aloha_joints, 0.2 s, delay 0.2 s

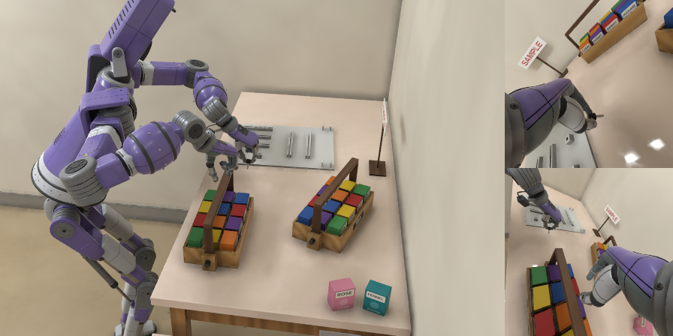R joints 119 110 -74 131 102 -67 0, 341 -360 222, 0 0 -100, 92 39 0, 16, tips 14 25 124, 15 69 125, 6 43 74, -10 40 66. L joints 104 22 -92 112 38 -79 65, 490 -38 63, 10 13 -99, -89 45 -3, 3, tips 15 -35 125, 15 -61 126, 7 -45 64, -10 -42 58. Torso joints 432. Base. Camera 127 -1662 1064, 19 83 -53, 97 -23 0
[1.809, 0.390, -1.609, 1.958, 0.666, -1.380, 1.135, 0.03, 0.015, -0.035, 0.125, 0.015, -0.061, 0.126, 0.007, -0.045, 0.064, -0.010, -0.042, 0.058, 2.073, 1.922, -1.297, 2.292, 1.779, -1.174, -0.008, 0.17, 0.014, 0.025, 0.124, 0.015, 0.069, 0.125, 0.006, 0.043, 0.074, -0.010, 0.040, 0.066, 0.432, 0.000, 0.000, 0.000]

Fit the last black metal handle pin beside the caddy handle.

[1.595, 0.436, -1.474, 1.987, 0.669, -1.090, 1.316, 0.00, 0.016, -0.043, 0.123, 0.017, -0.053, 0.123, 0.006, -0.045, 0.064, -0.010, -0.041, 0.059, 2.075, 1.921, -1.293, 2.292, 1.781, -1.177, -0.008, 0.17, 0.015, 0.025, 0.124, 0.015, 0.068, 0.125, 0.006, 0.043, 0.074, -0.010, 0.040, 0.065, 0.431, 0.000, 0.000, 0.000]
